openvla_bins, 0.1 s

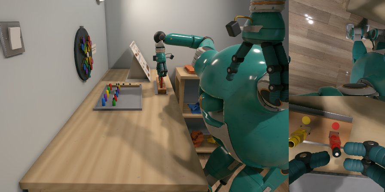R 104 -119 1266, 5 96 28, 25 26 -93, 16, tips 0 -17 129, 12 16 131, -12 16 130. L 237 -27 452, 0 94 35, -25 -34 91, 126, tips 0 75 145, 12 -74 147, -12 -74 147. Base. Camera 441, 0 -94 -35

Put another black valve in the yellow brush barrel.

128 127 127 128 128 128 33 128 128 128 128 128 128 128 129 127 128 128 128 128 128 128 255 128 128 128 128 128 128 128 128 128 128 128 128
